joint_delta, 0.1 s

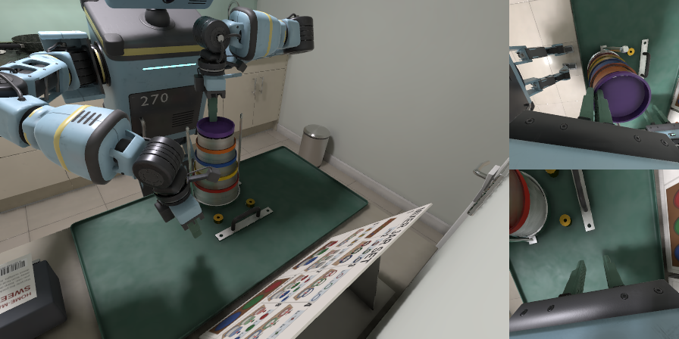R joints 119 32 -107 80 -71 68 -47, 573 -154 98, 0 24 -97, 100 1 0, 32. L joints 132 19 -88 111 111 -91 -16, 365 23 253, 0 0 -100, 95 -33 0, 4. Torso joints 453. Base. Camera 953 -312 572, -60 53 -59, 61 79 9

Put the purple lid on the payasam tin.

L496500497503495503502496 B500500500
